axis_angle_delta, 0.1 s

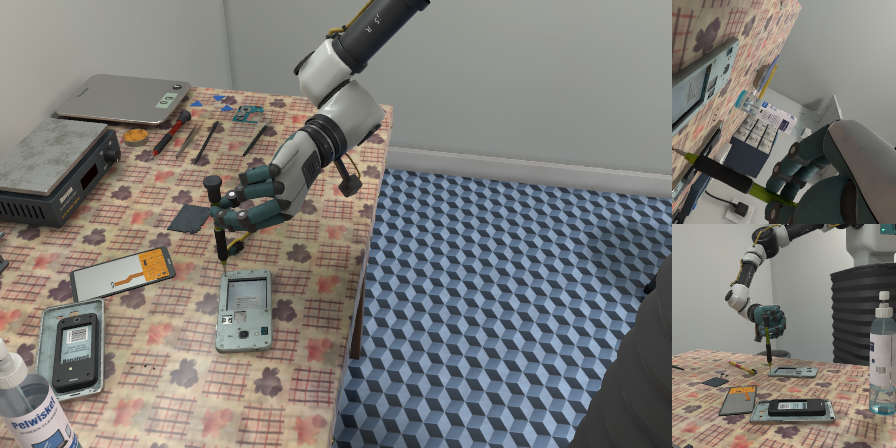R 293 -573 121, 89 -40 -21, 41 91 1, 4, tips 15 37 124, 24 57 125, 6 57 125, -10 37 58, -21 40 53. Camera 508 -36 577, -45 -62 -65, -82 58 1

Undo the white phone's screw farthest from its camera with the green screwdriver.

position: 0.1 0.0 0.7; rotation: -0.05 0.03 -1.00 3.1; gripper: 0.0; thumb: 0.3 2.7 -1.2; index: -0.2 -1.3 -0.5; middle: -0.1 -1.5 -0.8; ring: 0.0 0.0 0.0; little: 0.0 0.0 0.0
